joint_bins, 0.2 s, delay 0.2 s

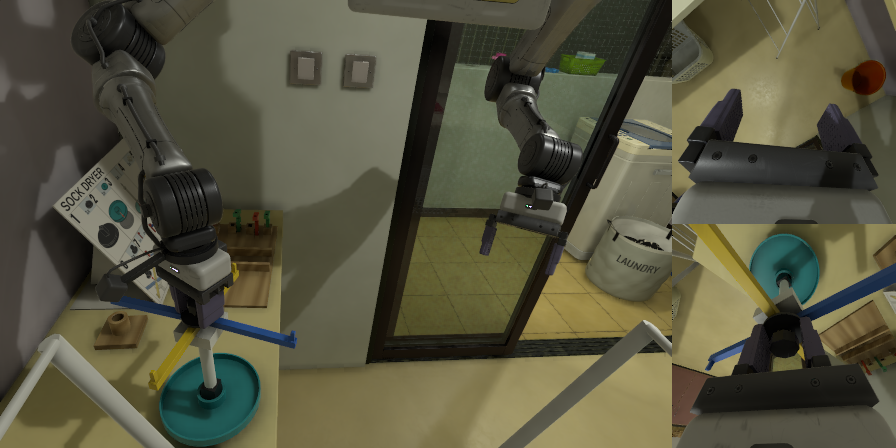R joints 32 47 -69 96 49 -71 -109, 410 -275 235, 0 0 -100, -37 -93 0, 39. L joints -46 -6 0 131 7 -56 146, 196 198 274, 48 -12 -87, -42 -90 -11, 94. Torso joints 758. Base. Camera 777 -31 645, -84 -13 -53, -20 98 8

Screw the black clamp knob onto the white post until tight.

128 128 128 128 128 128 128 46 128 128 128 128 128 128 128 255 128 128 128 128
